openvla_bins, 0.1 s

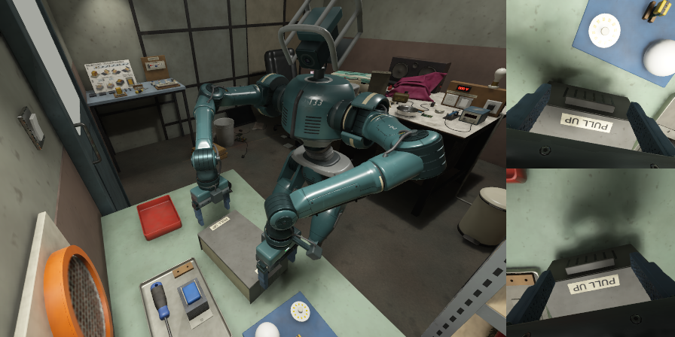R -129 149 775, 4 83 56, 73 -40 55, 94. L 65 262 604, 4 83 56, -73 40 -55, 95. Base. Camera 662, -3 -83 -56

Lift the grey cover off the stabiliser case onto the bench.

127 135 133 128 128 128 218 127 134 133 128 128 127 221 128 128 128
